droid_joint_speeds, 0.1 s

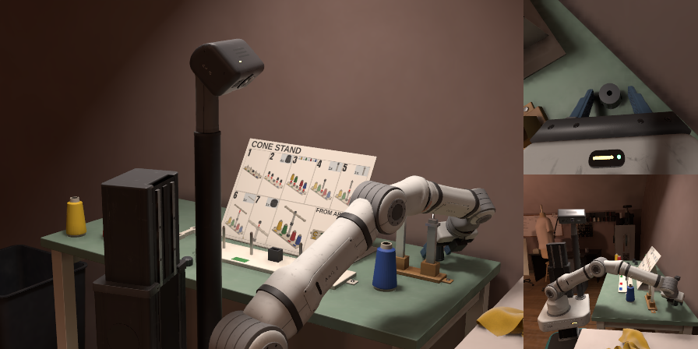R joints -59 55 51 45 64 -86, 329 735 21, -42 54 -73, 78 62 0, 62. Torso joints 297. Base. Camera 457 -1154 655, -30 93 -23, 95 31 1

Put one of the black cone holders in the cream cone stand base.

[0.00, -0.01, 0.01, 0.00, 0.00, 0.00, 0.43, 0.000, 0.000, 0.000, 0.00]
